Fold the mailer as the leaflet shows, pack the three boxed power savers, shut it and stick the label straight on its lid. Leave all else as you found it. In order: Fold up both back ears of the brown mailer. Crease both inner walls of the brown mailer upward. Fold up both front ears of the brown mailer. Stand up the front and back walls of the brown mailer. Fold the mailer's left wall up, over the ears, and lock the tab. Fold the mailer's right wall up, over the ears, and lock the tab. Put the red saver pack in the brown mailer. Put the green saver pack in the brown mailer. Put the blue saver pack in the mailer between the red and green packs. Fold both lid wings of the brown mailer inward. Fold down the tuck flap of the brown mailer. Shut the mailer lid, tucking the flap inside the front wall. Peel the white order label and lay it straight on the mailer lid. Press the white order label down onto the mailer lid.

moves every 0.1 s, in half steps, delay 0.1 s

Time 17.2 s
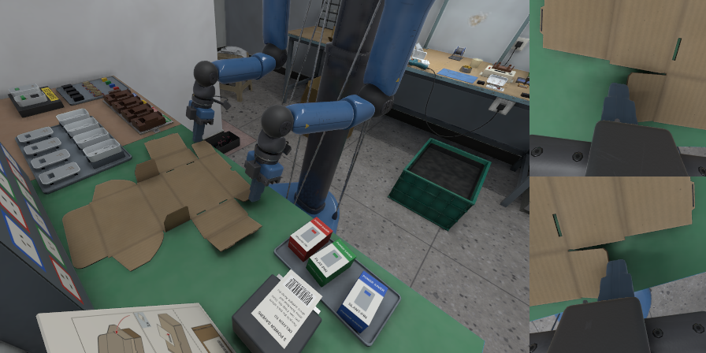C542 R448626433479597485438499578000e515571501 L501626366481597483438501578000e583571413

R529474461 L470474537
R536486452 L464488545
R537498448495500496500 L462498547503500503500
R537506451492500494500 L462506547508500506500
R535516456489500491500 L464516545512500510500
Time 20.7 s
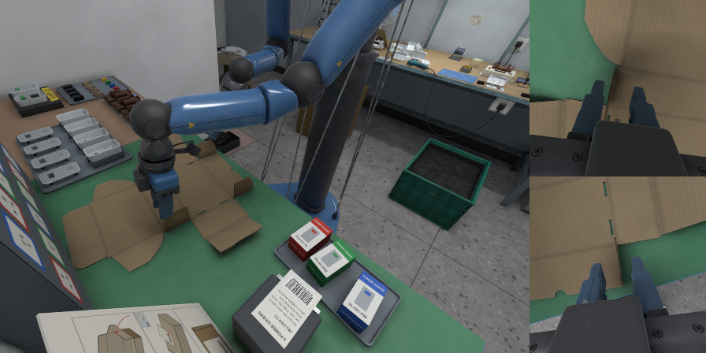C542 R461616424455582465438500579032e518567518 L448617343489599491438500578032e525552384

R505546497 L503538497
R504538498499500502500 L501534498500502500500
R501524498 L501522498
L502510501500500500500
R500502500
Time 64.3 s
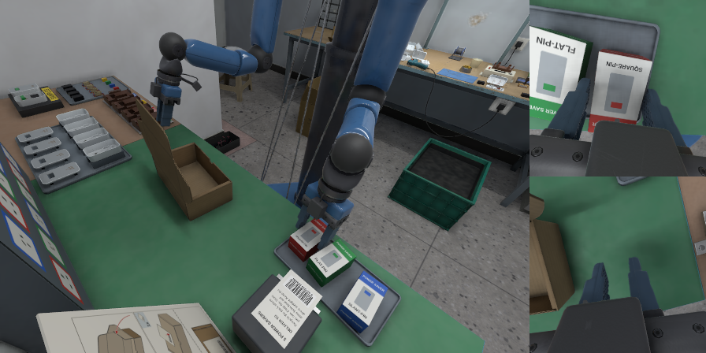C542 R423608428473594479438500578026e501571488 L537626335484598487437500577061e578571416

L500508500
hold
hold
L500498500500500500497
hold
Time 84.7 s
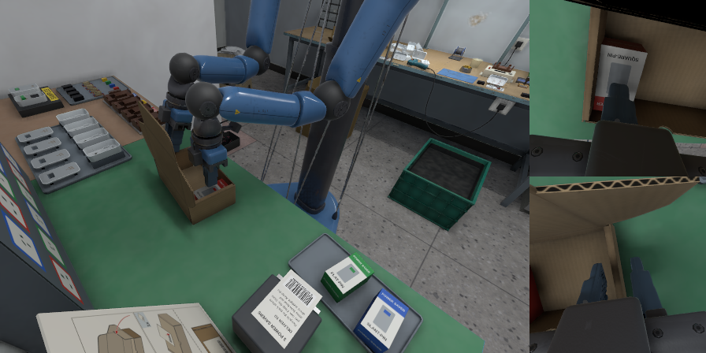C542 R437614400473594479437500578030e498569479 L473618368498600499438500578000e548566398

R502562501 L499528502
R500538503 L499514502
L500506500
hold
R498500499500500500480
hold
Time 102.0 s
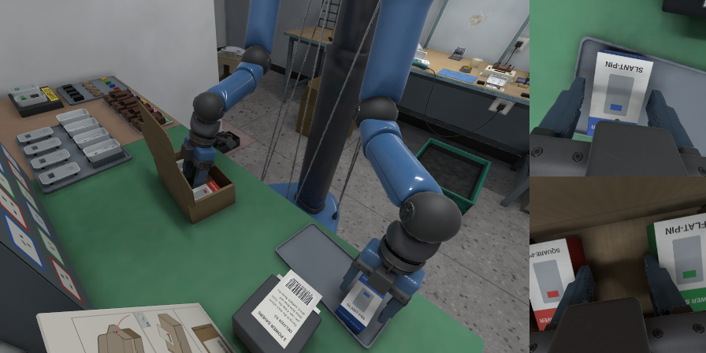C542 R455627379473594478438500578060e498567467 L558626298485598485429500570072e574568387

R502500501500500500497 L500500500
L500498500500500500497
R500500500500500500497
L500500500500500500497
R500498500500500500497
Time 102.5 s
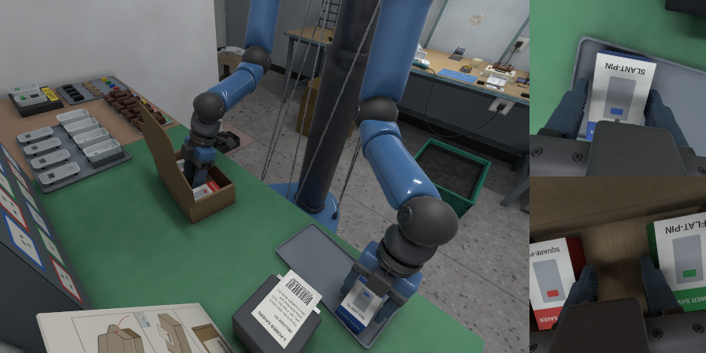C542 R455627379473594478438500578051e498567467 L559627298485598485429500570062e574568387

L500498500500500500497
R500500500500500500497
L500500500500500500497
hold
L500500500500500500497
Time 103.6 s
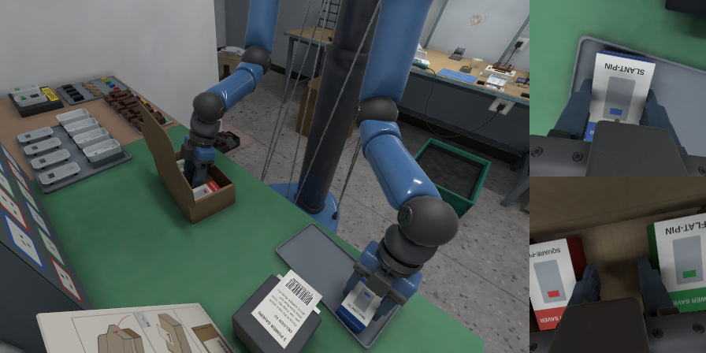C542 R455626379473594479438500578045e498567467 L559626298485598485429500570054e574568387

R503414500 L484414513
R498414506500496500500 L469420526
R480422531500472503500 L435448548
R462434557501446506500 L408476569
R453438570501434508500 L396488581
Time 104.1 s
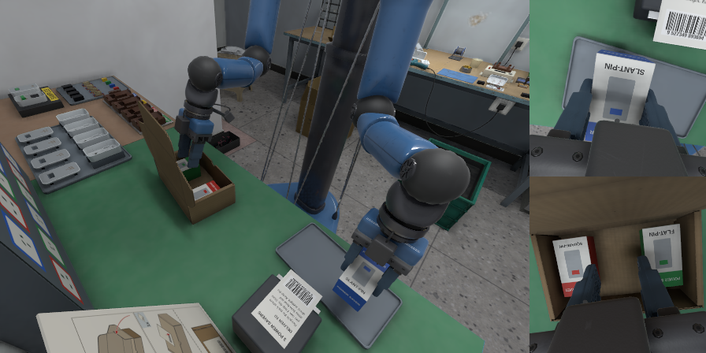C542 R453604383475593475427499568045e498568471 L548608306486598485429500570054e572570393

R451436573501432508500 L395488582
R453440568501432508500 L395490582
R451448558501430508500 L395492579
R445462543501430508500 L395494579
R437476527501432508500 L393496581502502501500
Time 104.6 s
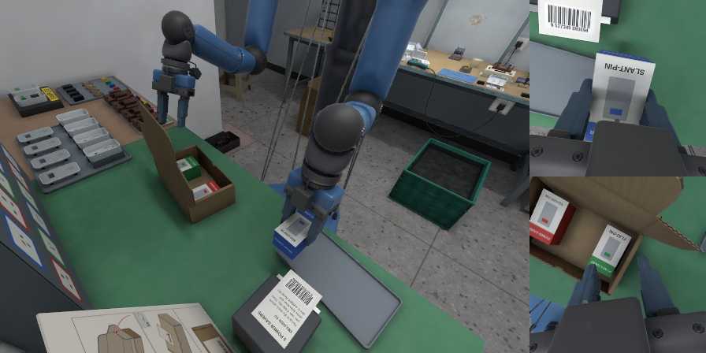C542 R439588401489592462401492509045e492568477 L519605328486598485429501570054e570571401

R432490512501432508500 L393498581502506501500
R426498502501432508500 L392500580502508501500
R423502497501432508500 L392502580502508501500
R428504496499436507500 L393504581500508500500
R456502498499460504500 L393504581502508501500
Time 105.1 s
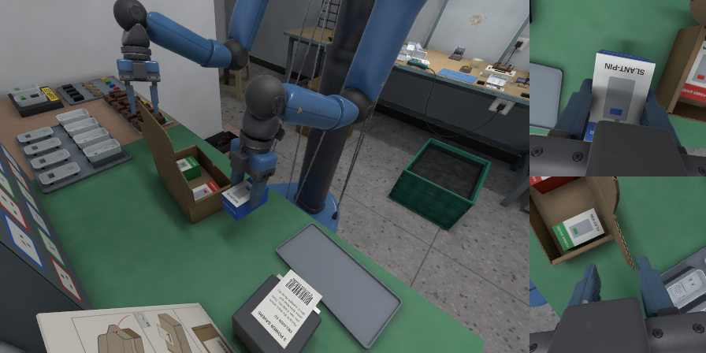C542 R422586403506592461413486453045e477563470 L493604348485598486432501573054e564570401

L392502583502508501500
L395502582500508503500
L400504579500506503500
L414508572502504501500
L430510561
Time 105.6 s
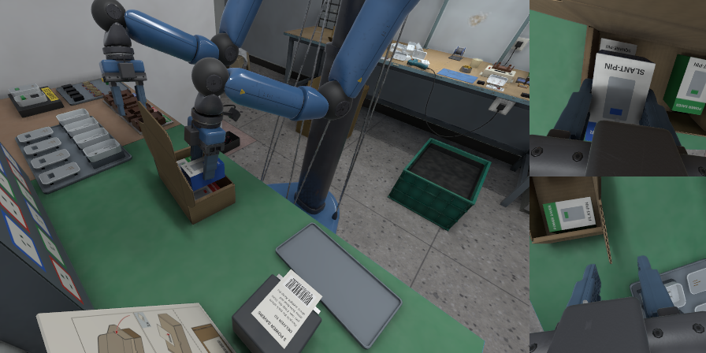C542 R416587403511592462423484438045e471560468 L465605370484598486437500578054e549567401

L460508537
L487502513
hold
hold
hold
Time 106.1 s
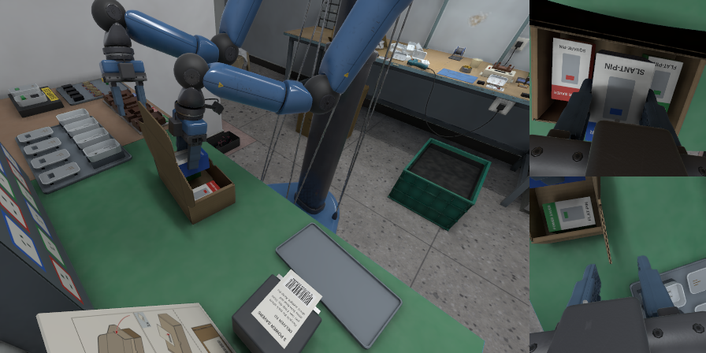C542 R416587403511592462423484439045e471560468 L455607379484598487438500578054e542564402

hold
L500532500
R500500500 L500566500
L500578500
L500574500
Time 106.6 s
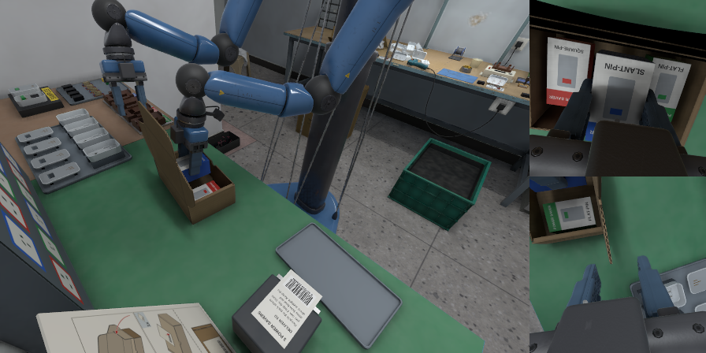C542 R416587403511592462423484439045e471560468 L455614379484598487438500578054e543565403

L502558501
L502538501499500502510
L500516500500500500507
L500504500500500500500
hold
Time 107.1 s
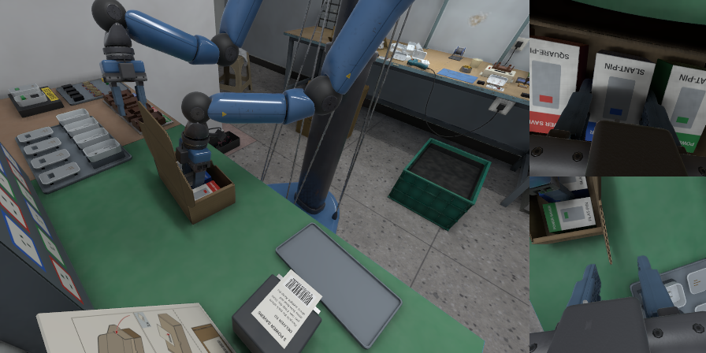C542 R416587403511592462423484439045e471560468 L455628379484598487438500578055e543565403

R500500500
L500498500
hold
hold
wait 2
L500488500
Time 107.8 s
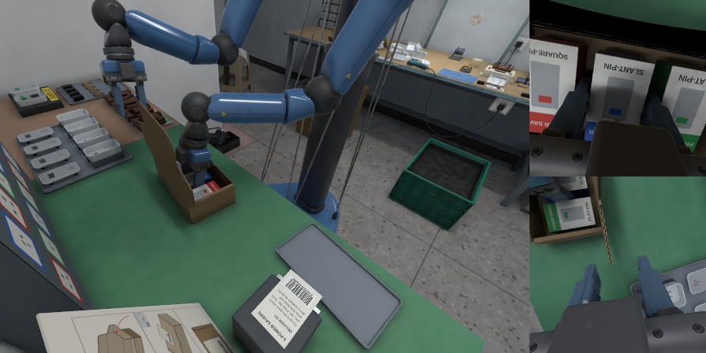C542 R416587403511592462423484439045e471560468 L455628379484598487438500578061e543565403

L500474500
L500458500
L502446501
L500434500
L504426495500504500484
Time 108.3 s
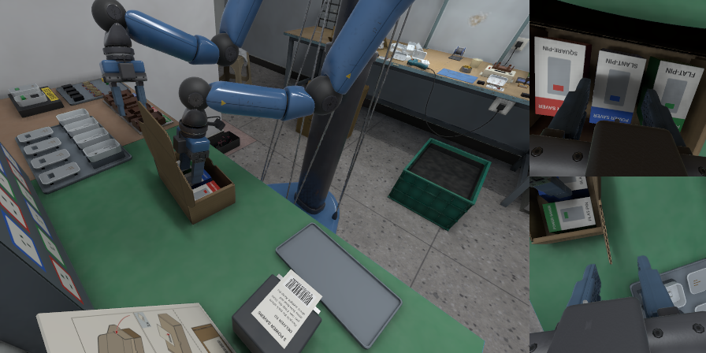C542 R416587403511592462423484439045e471560468 L455615379483598487438500578061e543565403

L524426473497530503500
L549430449495556506500
L562434439494566508500
L563434438492568509500
L556438437491570508500
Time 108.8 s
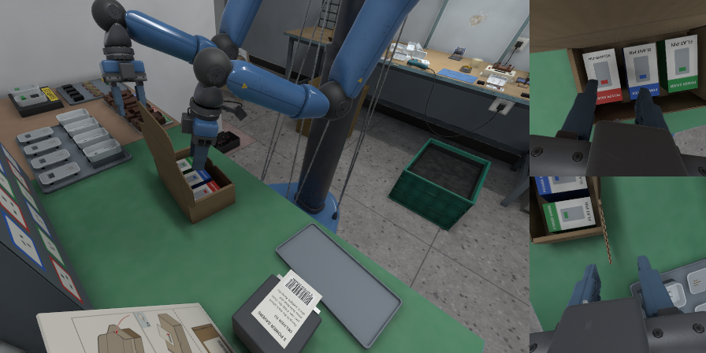C542 R416587403511592462423484439045e471560468 L467596367472596493480501598045e553568400

L547446438492570507500
L530460434492568507500
L511474432494568508500
L495488429494570508500
L484496428492568509500
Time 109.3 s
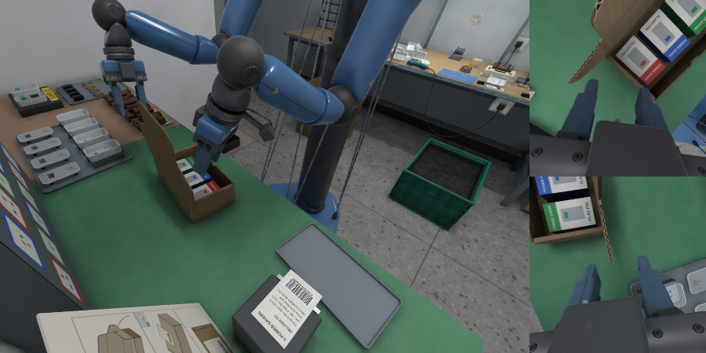C542 R416587403511592462423484439045e471560468 L474586351466594507538508592045e552566392

L478502426492568509500
L478504431492564507500
L486502457493540505500
hold
hold
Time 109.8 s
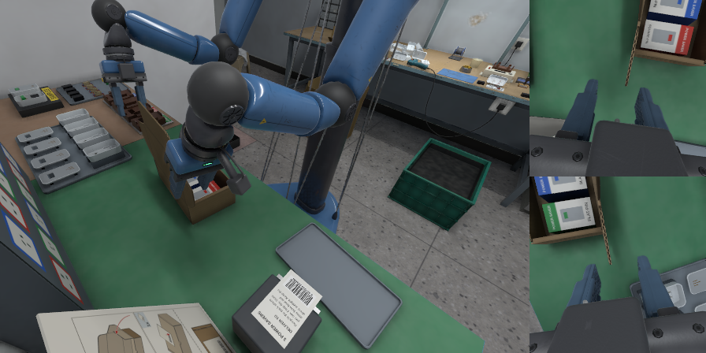C542 R416587403511592462423484439045e471560468 L469587335466592519577515561045e543559377

hold
L502500501500500500500
R503504497501500498500 L499504502503500500500
R510520488499498486500 L490520512514500499500
R519538479495498475500 L483538527526502500500
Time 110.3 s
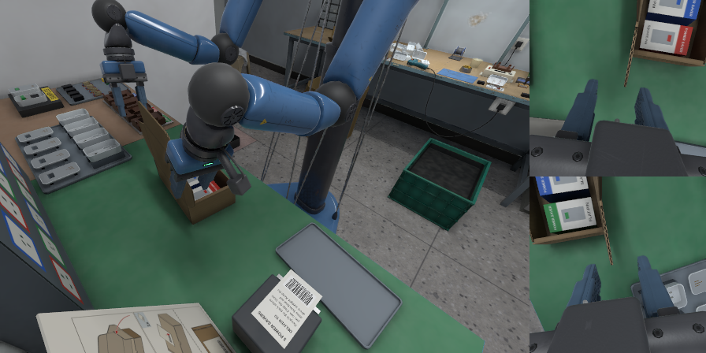C542 R417589402516591462422488438045e471559467 L469589336467591523577513562045e543558376

R523546478494498469500 L481546533531502500500
R523542478493498471460 L483544530531502500460
R514524486495500481460 L491526518518500499460
R504508495499500494460 L499506507506500499460
R502498501500500500500
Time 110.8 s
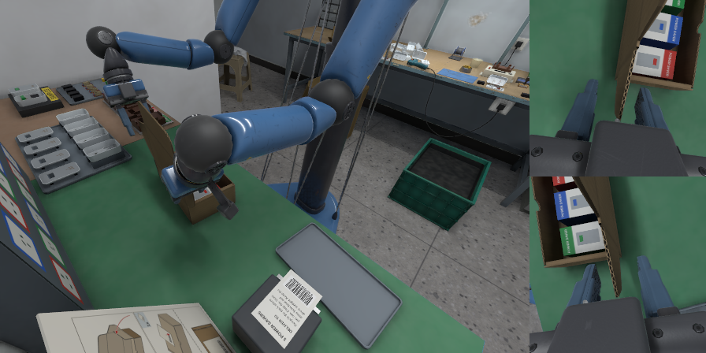C542 R421597397534585459422501438045e468557466 L465598342468585542578499562039e541556374

L502498501500500500461
R500498503500500500465
hold
R498500499
R500500500500504500500 L502500501500496500500
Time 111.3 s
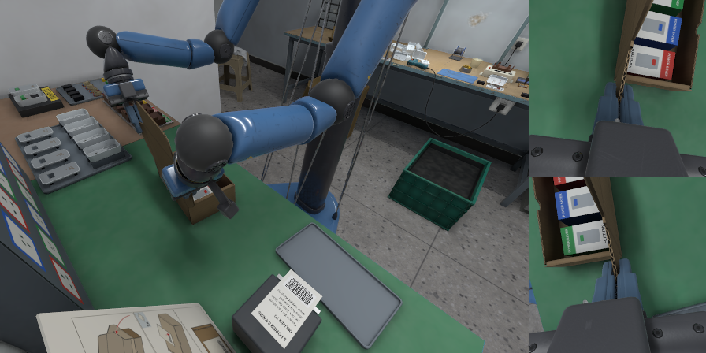C542 R422597397534585459422501438006e468557466 L465597342467585542578499562006e541556374

R505500504499520502500 L505500504500480500500
R512500507499538502500 L510500510500462500500
R520502511499554502500 L515500517499446502500
R525502510496564502500 L516502521497436503500
R528502507496568502500 L514502524499432504500
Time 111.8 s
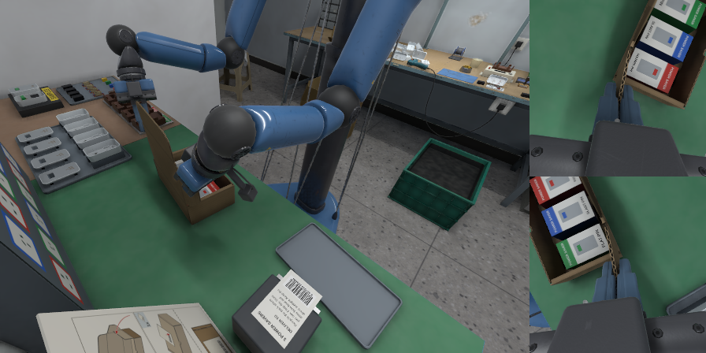C542 R424597399517585450406499466006e476563472 L467597344455585528554501584006e548562381

R527502504496570502500 L511502524499432504500
R527504501493570502500 L505504525499432507500
R528506500492568504500 L504504527498432509500
R528506497492568504500 L503506528500432510500
R528506494492568501500 L501506527500432510500
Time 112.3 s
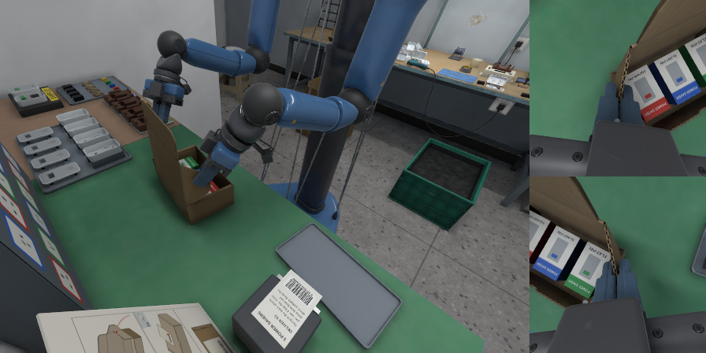C542 R432598400478581445405495531006e498570484 L470598351442581492492504600006e565570401

R525506492489564501500 L498506524500436510500
R520506491489560501500 L495506522501440511500
R519508492487552503500 L496508520499448514500
R519510495484540507500 L501510518496458517500
R517516504480524515500 L507516516490476522500
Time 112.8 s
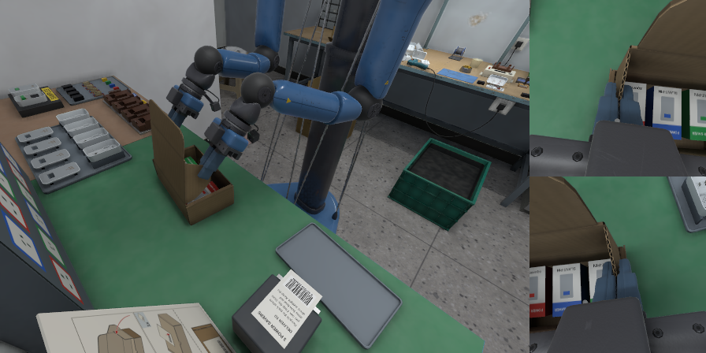C542 R437599398447573457437499577006e507571491 L470599357447573458439501579006e574571409

R517520511480508522500 L514520514483492527500
R517526514477500528500 L517524514478500531500
R516528515475500531500 L518528512476500532500
R513526513477500528500 L515528510479500529500
R511524509480500525500 L512526507483500525500
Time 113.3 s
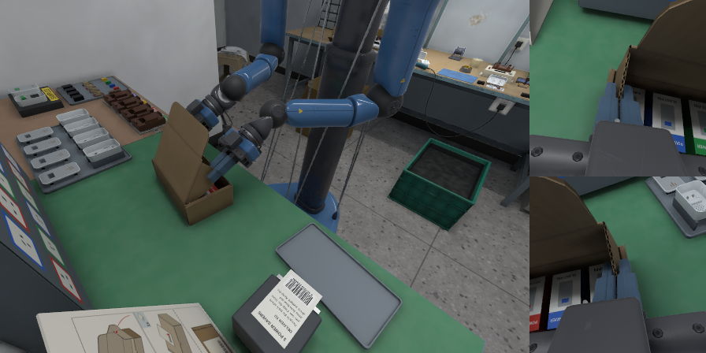C542 R442605401427542446441502581006e513570507 L473605361431542441434498575006e591570413

R508524506480500522500 L511524506484498523500
R506524505481500521500 L509524505482498522500
R507522508484502520500 L507524503485500519500
R506516505487500516500 L505518504490500515500
L503510503498500506500
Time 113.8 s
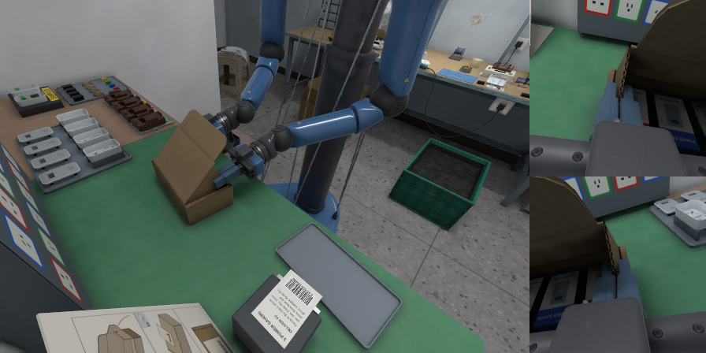C542 R444611402421517441441503580006e512570508 L475611363425517436435497576006e592570412

R500502500
hold
hold
L500500500500500500500
hold
hold
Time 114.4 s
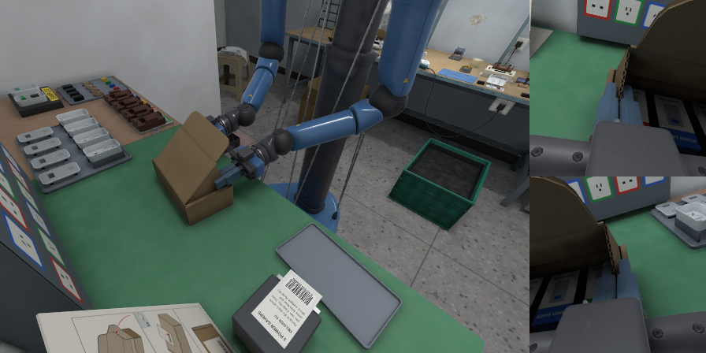C542 R444611402421517441440504580006e512570507 L475611363424516437435496576006e592570412

hold
L500498500500500500520
hold
hold
hold
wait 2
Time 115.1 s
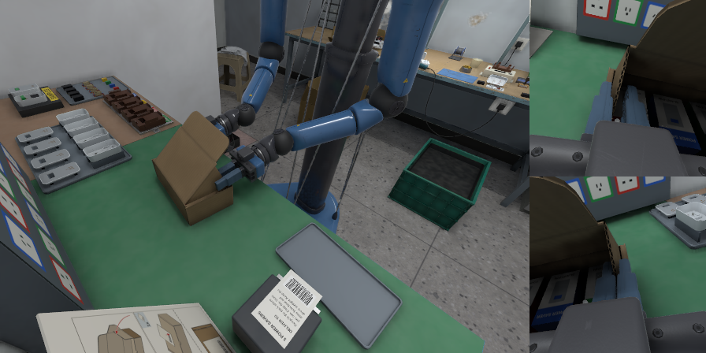C542 R444611402421517441440503580006e512570508 L475611363424516437435496576023e592570412

hold
hold
hold
L537492530501500496500
L569482561498502493508
L564472567488512480500
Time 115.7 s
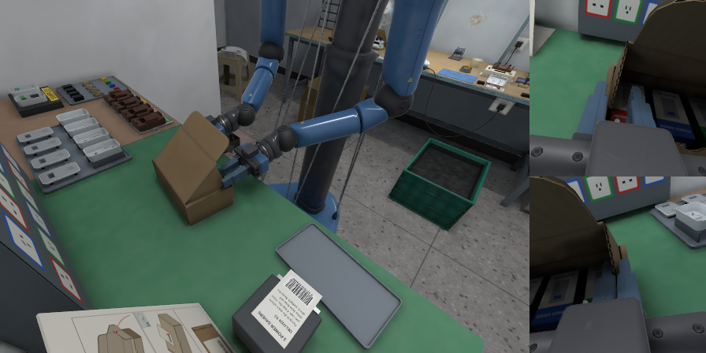C542 R444611402421517441440503580006e512570508 L481610368425518437435497576026e596569412

L539462560476520466500
L516460547470526458500
L503464538470528455500
L498464534470528455500
L499462533468528454500
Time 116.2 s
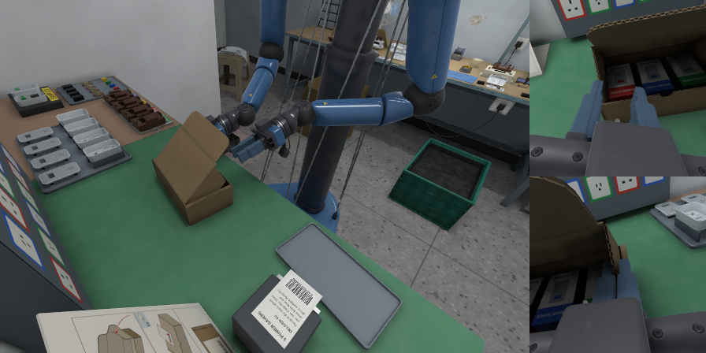C542 R444611402421517441440503580006e512570508 L488599382421534449462539584034e612563406

L499462530467528452500
L496462530463530450500
L492460529463532447500
L484458526463532447500
L476458517463532447500
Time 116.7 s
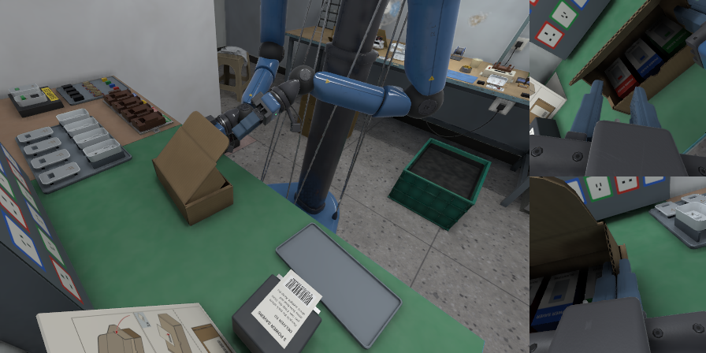C542 R444611402421517441441503580006e512570508 L486588390429554456512572569034e607566405

L464458507463532444500
L457466496466528450500
L454492484476520466500
L456518475487512482500
L461532471
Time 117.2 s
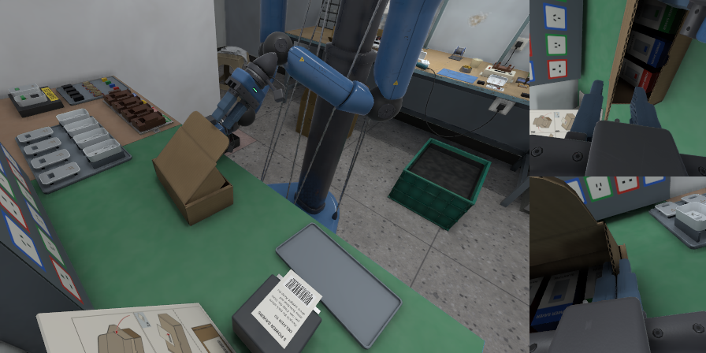C542 R444611402421517441440503580006e512570508 L476583389441567455551574543034e587570408

L470532476498500499466
L486518489
L497504497
hold
hold
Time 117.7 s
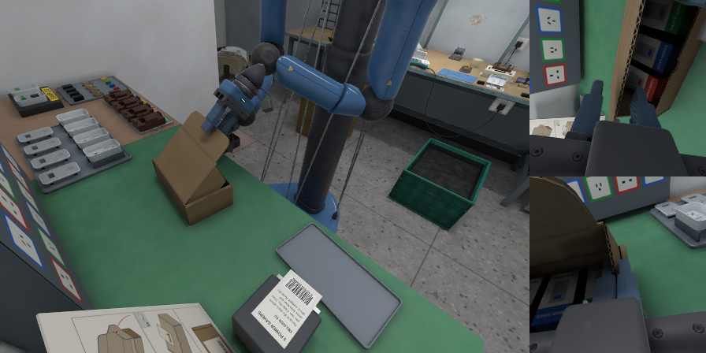C542 R444611402421517441440503580006e512570508 L471588385442568454553574542027e582571409

hold
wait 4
R500500500498500499520
hold
hold
R500500500500500500500
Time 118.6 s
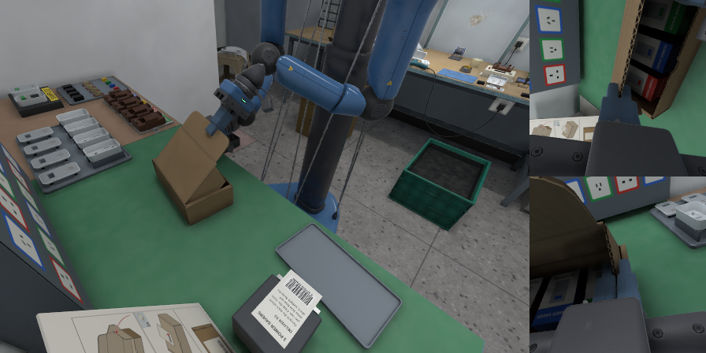C542 R444611402421517441441504580010e512570508 L471588385442568454553574542002e582571409

hold
hold
hold
hold
R530490530505500497489
R556482558511498493500
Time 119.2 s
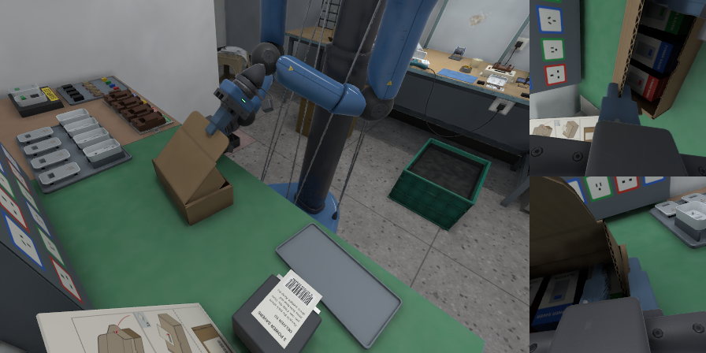C542 R447610405421519441441503580026e513569511 L471588385442567454553574542002e582571409

R536484555520494488500 L500502500497500503500
R500486536528494484500 L500502500495500506500
R483486525531492481500 L501504498495500506500
R481488521531490481485 L500504497495502506500
R479490514528486484500 L501504498495500506500
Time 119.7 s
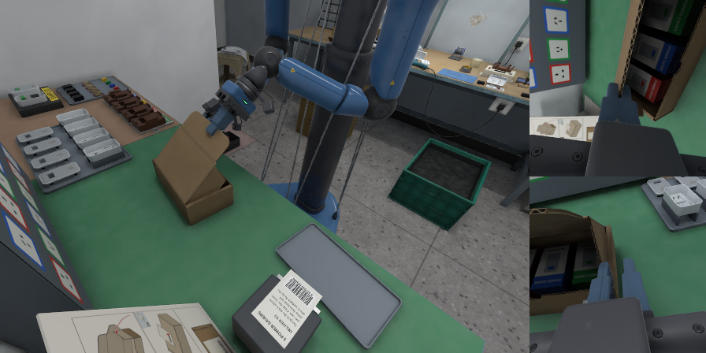C542 R448606415430544444435493576001e519566521 L471588385439563451549578539002e585571409

R478494508528484487500 L500504500495500506500
R477492507528482487500 L500504500496500505500
R474492500528478487500 L500504500495500506500
R467496486527468489500 L501506498494500508500
R462498474526458490500 L501506498494500508500
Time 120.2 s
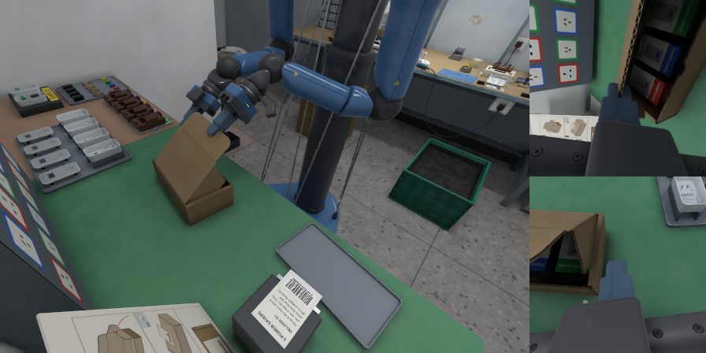C542 R441604416448566446420484558000e521569510 L472589386435556448544583535002e588570408

R456498465526450490500 L500506500492500509500
R451498455528440491500 L500506500491500511500
R447498447528432491500 L501506498490500512500
R453500441528430491500 L501506498490500512500
R468504428528432491500 L502508501490500512500
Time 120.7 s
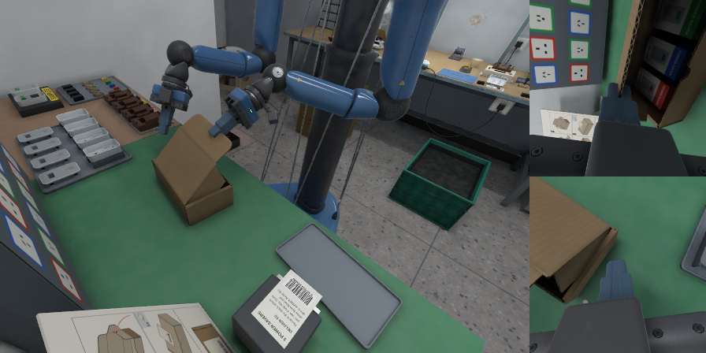C542 R429604405482581445402483508000e504571490 L472590386431546445536589529002e591570407

R492512411528434491500 L502506501489500514500
R519516397523442493500 L500506500489502514500
R544520389519454495500 L500504500489502514500
R555524390515462497500 L503504500490500512500
R557526394514466496500 L502504501490500512500
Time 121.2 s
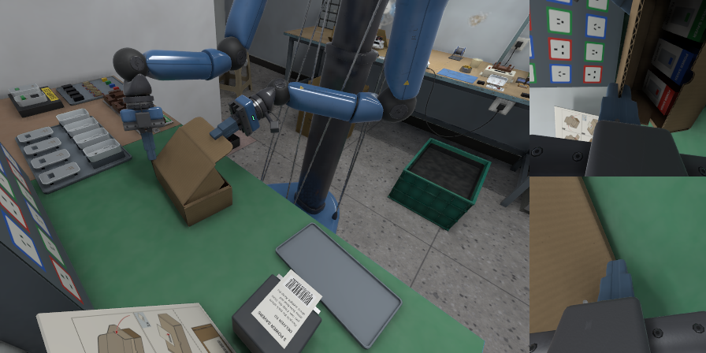C542 R434609375515592465414495450000e477558457 L473592386425531441524595519002e595569405

R550534412511472496500 L502506501490500512500
R536556449507484498500 L502506501489500514500
R523564485503494500500 L500506500486500517500
R515538504 L500508500481500523500
R509510508 L500510500476498530500
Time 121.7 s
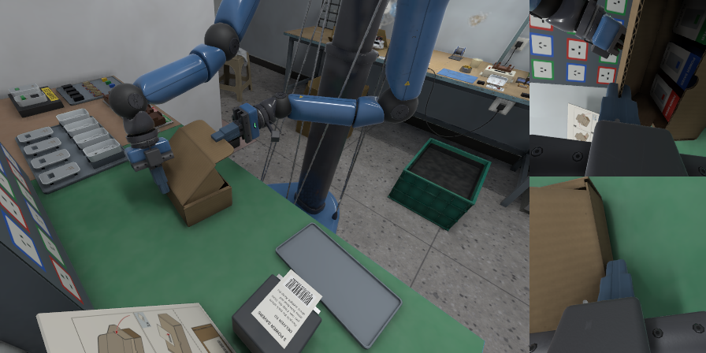C542 R443621363522594473422500438000e474548443 L473594386422511438509599507002e595569405

R505502507 L498514499471498536500
L497516495469500539500
R502500504 L495516493469500539500
L494512495475498531511
L495506496487498516500
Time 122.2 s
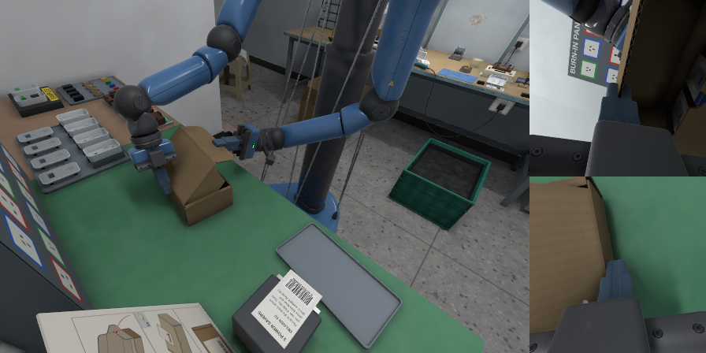C542 R444621363521594473422500438000e475549444 L473598386426467442474595480002e581571408

hold
hold
hold
hold
L500502497503498497504
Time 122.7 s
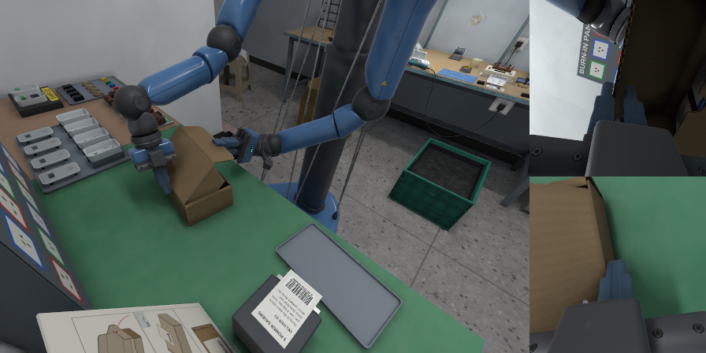C542 R444621363521594473422500438000e475549444 L472598386426465442473594478013e579571409

L498510496508498491500
L497516495513500484509
L497518495519500477500
L497518495526498467508
L497522495532498457500
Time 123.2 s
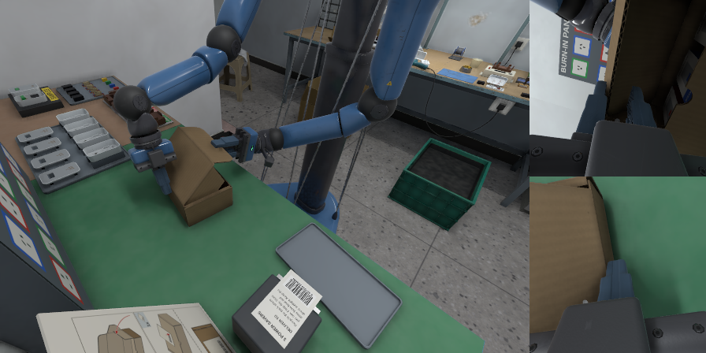C542 R444621363521594473422500438000e475549444 L472601385423483439487599489034e583571408

L497524497536500455511
L498524499536500455500
L498526499536500455500
L502530501534500458500
L503532503530500463500
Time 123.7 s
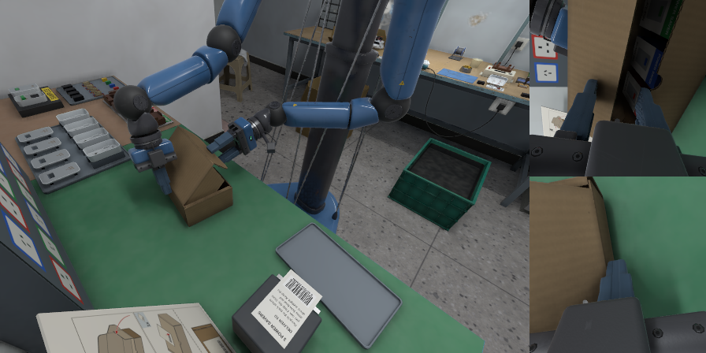C542 R444621363521594473422500438000e475549444 L471608385428538442530592524046e591570407

L502528501524500470500
L498522499516500480500
L497518497511500486500
L498518499508500491500
L502520501503500493500
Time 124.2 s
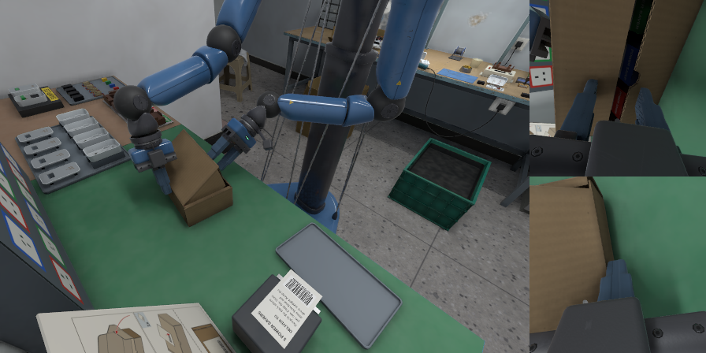C542 R444621363521594473422500438000e475549444 L471613385435557449544582535046e589570408

L503522503
L505522504
L506522505501500498500
L508522506
L506518505
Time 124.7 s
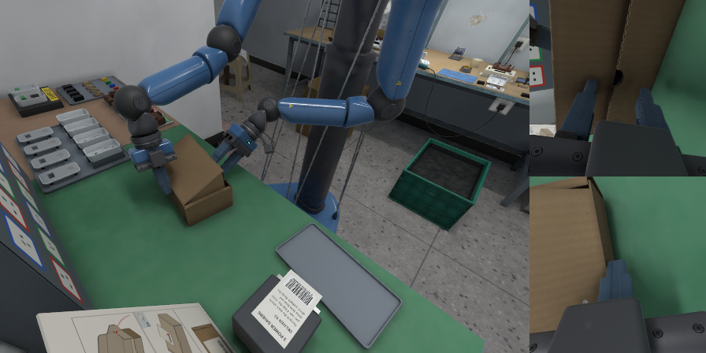C542 R444621363521594473422500438000e475549444 L473618387436558449546581536046e589570408

L503512503
L502506501
hold
hold
R496500499 L500502497
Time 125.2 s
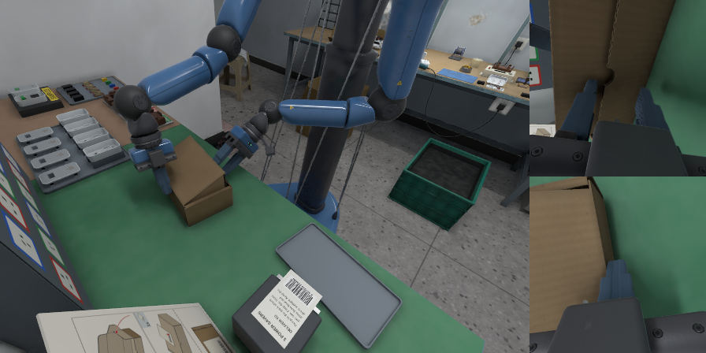C542 R444621363521594473422500438000e475549444 L474620387436558450546581536046e589570408

R491500495 L502500494501502498500
R482498488
R477494484
R488466493
R505436507497502500500
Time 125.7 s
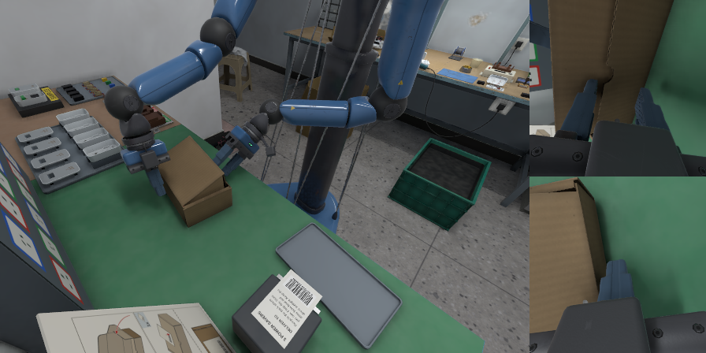C542 R440618361522594473422500438000e472545441 L474620386436559451546581536046e590570408

R518432522496504502500
R530450542493508505500
R539468557491512505500
R544474566489516507500
R551474577488518508500
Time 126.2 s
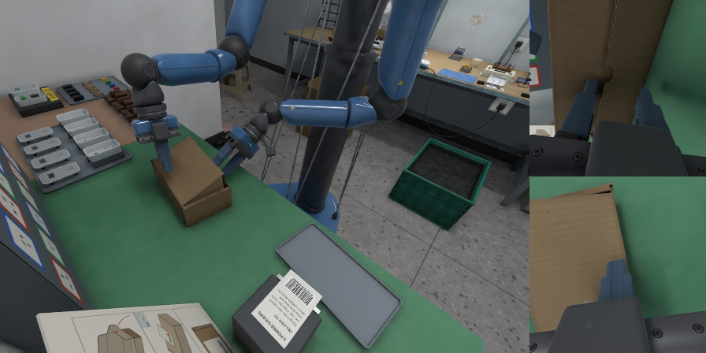C542 R447605370516593466417493444000e481558454 L474620386436559450546581536046e590570408

R554482577487516507500
R540504553492510504500 L502500501
R524522524 L502500501
R514528509 L506498502
R508526506 L514494501
